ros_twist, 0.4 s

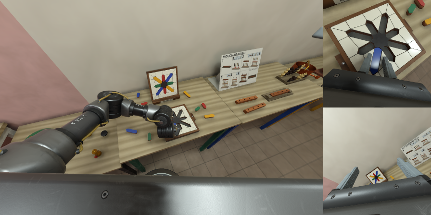R 421 -413 1367, 95 26 -16, 18 -90 -41, 110. L 446 -69 843, 51 -25 -82, -43 -90 1, 32. Base. Head 1 53. Camera 124 1 1487, 60 1 -80, 2 -100 0

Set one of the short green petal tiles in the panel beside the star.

right_twist: {linear: {x: 0.000, y: 0.000, z: 0.000}, angular: {x: 0.00, y: 0.00, z: 0.00}}
right_gripper: {position: 0.110}
left_twist: {linear: {x: -0.040, y: 0.083, z: 0.070}, angular: {x: 0.06, y: 0.17, z: 0.37}}
left_gripper: {position: 0.039}
cmd_vel: {linear: {x: 0.000, y: 0.000}, angular: {z: 0.000}}
head: {pan: 0.00, tilt: 0.00}
